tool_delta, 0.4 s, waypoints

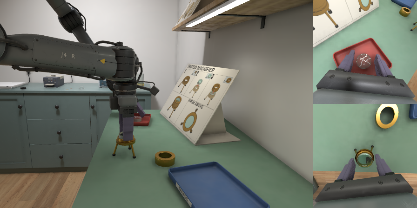R -88 243 635, 0 100 0, 31 0 -95, 60. L -82 288 970, 57 64 -50, -66 0 -75, 60. Base. Camera 317, 1 23 97, 100 -2 0

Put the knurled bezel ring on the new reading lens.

R501501478500500500520 L540518480499502500530 B500500500
